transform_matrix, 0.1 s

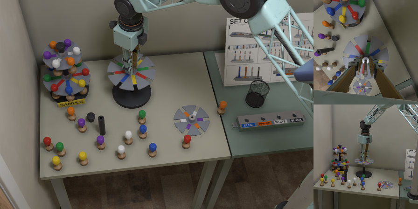R 672 636 961, 0 0 -100, 78 -63 0, 26. Camera -424 761 2296, 55 -12 -82, -15 -99 5
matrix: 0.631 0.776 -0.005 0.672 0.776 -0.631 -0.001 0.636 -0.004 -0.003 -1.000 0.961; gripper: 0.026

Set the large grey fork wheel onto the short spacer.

matrix: 0.631 0.776 -0.004 0.672 0.776 -0.631 0.000 0.636 -0.003 -0.003 -1.000 0.926; gripper: 0.021
